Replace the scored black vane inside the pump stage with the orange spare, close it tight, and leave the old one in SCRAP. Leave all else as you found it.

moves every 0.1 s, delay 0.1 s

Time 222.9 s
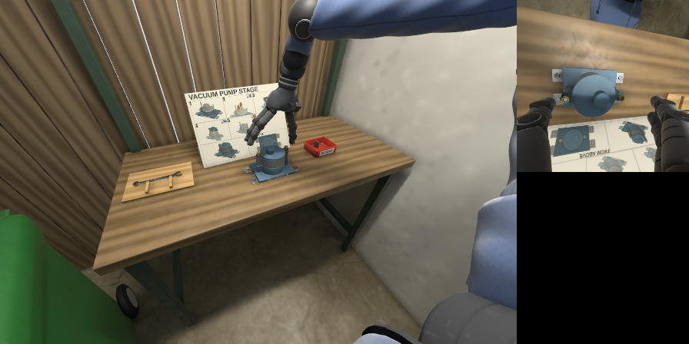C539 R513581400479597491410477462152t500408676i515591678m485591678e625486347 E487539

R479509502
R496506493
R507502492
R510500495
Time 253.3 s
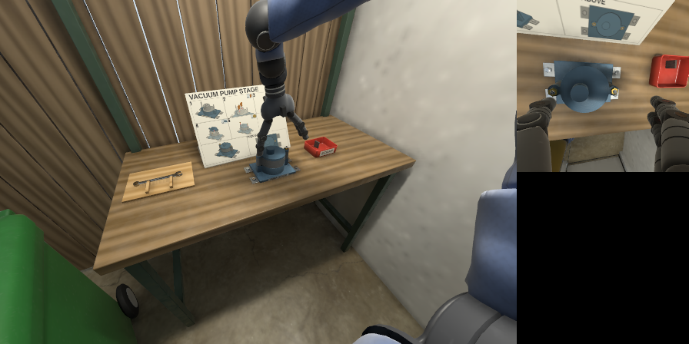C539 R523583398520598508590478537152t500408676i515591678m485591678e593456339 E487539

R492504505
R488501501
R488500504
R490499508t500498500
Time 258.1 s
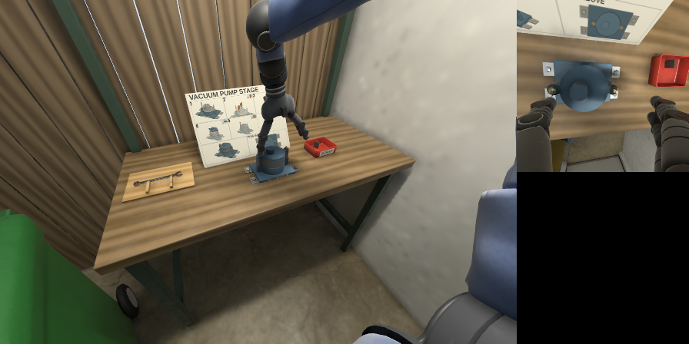C539 R524584398520598509590478537152t500409677i515591678m485591678e594457340 E487539

R492504505
R489500501
R488500504t500498500
R489500508
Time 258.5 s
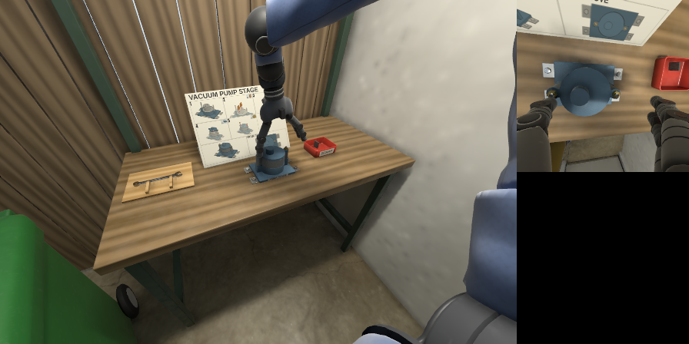C539 R520585400520598508590479538152t500407676i515591678m485591678e591457342 E487539

R494500511
R499500511
R503499509
R505498508t500506502
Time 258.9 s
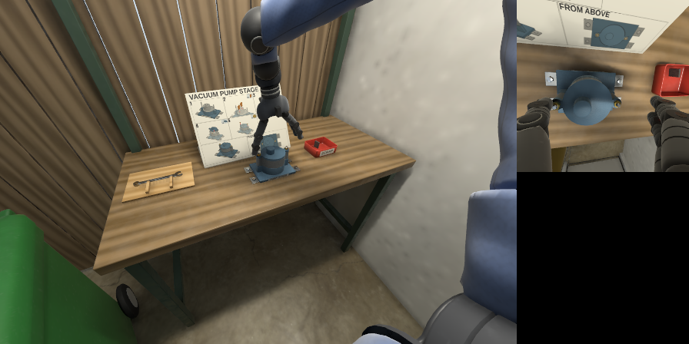C539 R519585405520598508590479537152t500403675i515591678m485591678e589458343 E487539

R502495508
R496493505t500507503
R490489489t500502501
R487486474t500499500e497490491
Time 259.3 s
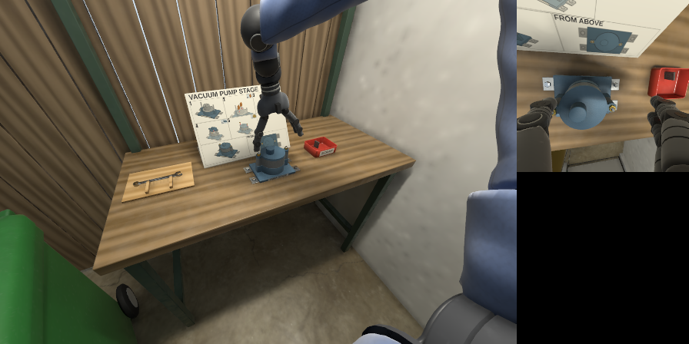C539 R518583405520598508590478537152t500410678i515591678m485591678e587457342 E487539

R492489479t500498499
hold
hold
hold
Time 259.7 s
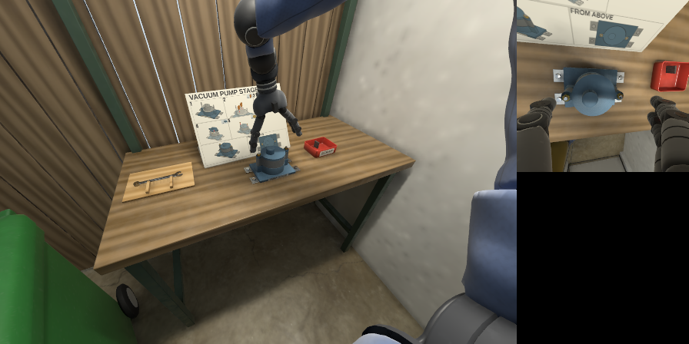C539 R516580401521597509590478537152t500408677i515591678m485591678e587455341 E487539

hold
hold
R514504492
R527510489
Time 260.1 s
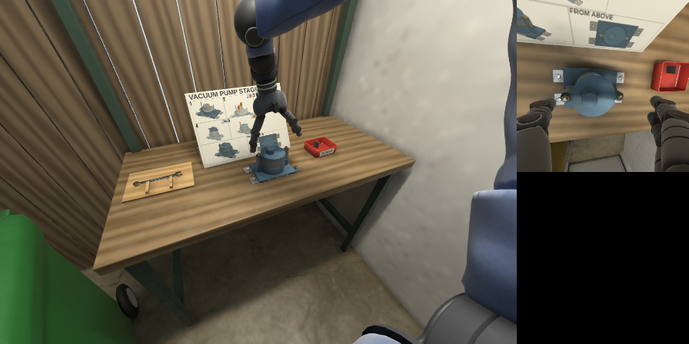C539 R519581399521597508590477537152t500408677i515591678m485591678e590455340 E487539

R520510496
R503507504
R491504504
R488501501
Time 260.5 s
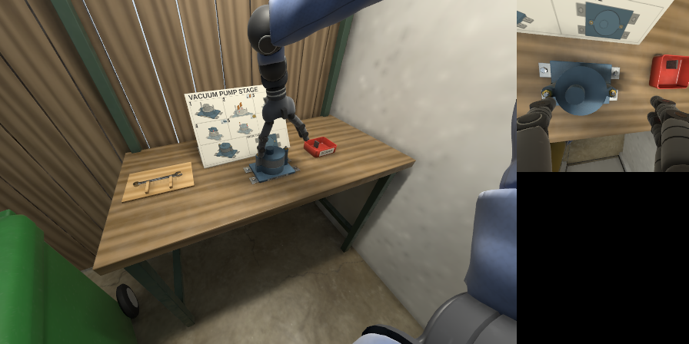C539 R522585399520598508590478537152t500410677i515591678m485591678e593458341 E487539

R489500504
R490500508t500497499
R494500511
R498500512
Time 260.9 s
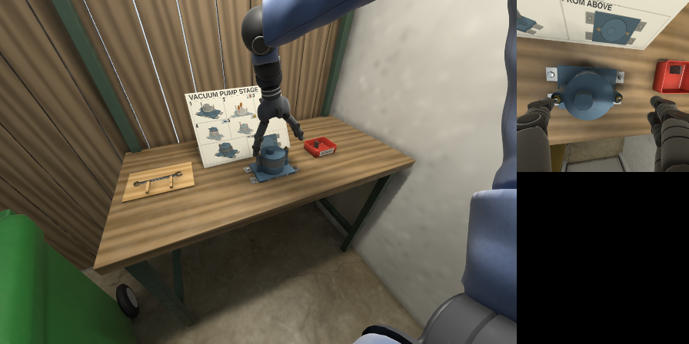C539 R519585402520598508590479538152t500404675i515591678m485591678e589458343 E487539

R503499509e495500502
R506498507t500505502
R502495507t500506503
R496493505t500506503
